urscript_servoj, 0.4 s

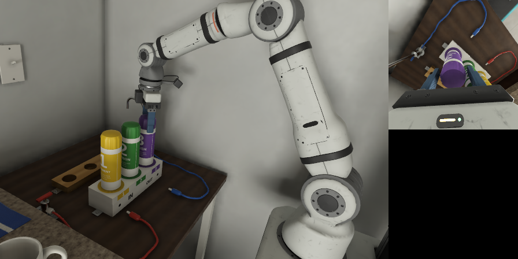R joints 8 27 91 0 61 125, 616 -82 210, 0 0 -100, -72 70 0, 68. Torso joints 489. Base. Camera 164 598 562, 35 -85 -40, -89 -43 13
servoj([0.1477, 0.4779, 1.5894, 0.0036, 1.0713, 2.1900])
rq_move(97)
set_torso([0.489])
set_base([0.000, 0.000, 0.0000])

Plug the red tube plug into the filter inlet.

servoj([0.1478, 0.4442, 1.5332, 0.0044, 1.1613, 1.9518])
